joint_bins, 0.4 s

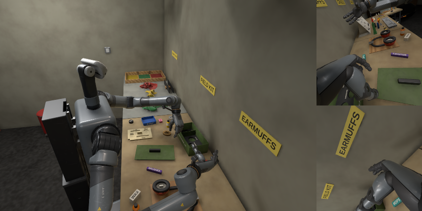R joints -27 48 21 117 -70 30 -129, 497 -319 1106, 51 86 4, 81 -46 -36, 96, tips 17 -13 122, 29 106 123, 6 107 125, -18 107 121. L joints 50 37 -41 95 90 -85 -26, 528 38 954, -26 7 -96, -7 99 9, 37, tips 16 -10 123, 27 -82 125, 6 -44 75, -13 -41 67. Torso joints 676. Base. Camera 28 -810 1709, 36 80 -48, 91 -42 -1

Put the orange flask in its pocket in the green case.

128 128 128 128 128 128 128 255 128 128 128 128 128 128 128 128 128 128 128 128 124 114 111 173 118 130 136 96 128 128 128 128 128 128 128 128 128 128 128 128 128 128 128 128
